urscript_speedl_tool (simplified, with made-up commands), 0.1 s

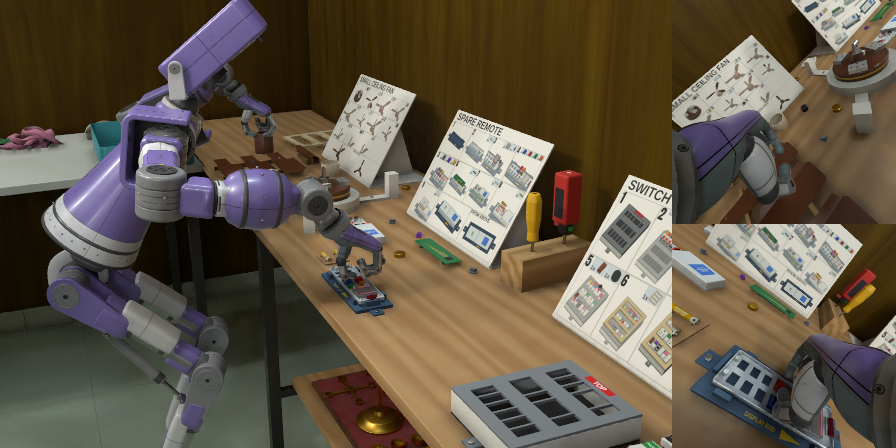R 33 675 1542, 0 100 0, 94 0 35, 8, tips 17 31 107, 18 64 107, 6 43 74, -10 40 66. L -247 568 2389, 0 100 0, -100 0 1, 7, tips 17 -31 106, 18 -63 108, 6 -43 74, -10 -41 66. Base. Camera 696, -1 34 94, 100 3 0

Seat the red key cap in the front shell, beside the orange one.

right: speedl(in_tool([-0.001, 0.002, 0.016, 0.00, 0.00, 0.00]), a=5)
right: rq_move(234)
right: set_thumb([0.000, 0.000, 0.000])
right: set_index([0.000, 0.000, 0.000])
right: set_middle([0.000, 0.000, 0.000])
right: set_ring([0.000, 0.000, 0.000])
left: speedl(in_tool([0.000, 0.000, 0.000, 0.00, 0.00, 0.00]), a=5)
left: rq_move(236)
left: set_thumb([0.000, 0.000, 0.000])
left: set_index([0.000, 0.000, 0.000])
left: set_middle([0.000, 0.000, 0.000])
left: set_ring([0.000, 0.000, 0.000])
set_base([0.000, 0.000, 0.00])
